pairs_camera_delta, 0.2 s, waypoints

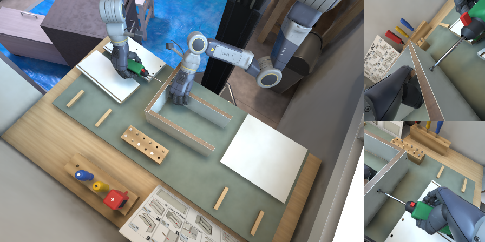R -185 -208 843, 36 14 92, -47 88 5, 36, tips 14 17 124, 22 68 125, 3 69 125, -13 69 122, -28 67 109. L -11 -95 860, 6 45 89, 55 -76 35, 10, tips 7 -33 123, 21 -57 125, 5 -58 125, -14 -57 122, -28 -57 110. Base. Camera 840, 7 -35 -93

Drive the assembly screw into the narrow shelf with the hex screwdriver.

R: position x=+6 y=+1 z=-2 rotation rx=+1.3 ry=+1.6 rz=-0.2 grip=-15 thumb thumb_x=+10 thumb_y=+51 thumb_z=-23 index index_x=-1 index_y=-23 index_z=-8 middle middle_x=+1 middle_y=-12 middle_z=-4 ring ring_x=+1 ring_y=-7 ring_z=-2 little little_x=+0 little_y=-3 little_z=+0 | L: position x=-2 y=-1 z=+3 rotation rx=-0.8 ry=-0.1 rz=+0.8 grip=-10 thumb thumb_x=+13 thumb_y=-48 thumb_z=-30 index index_x=-1 index_y=+25 index_z=-13 middle middle_x=+0 middle_y=+11 middle_z=-5 ring ring_x=+1 ring_y=+7 ring_z=-3 little little_x=+1 little_y=+4 little_z=-1 | base forward=+0 left=+0 turn_left=+0.0
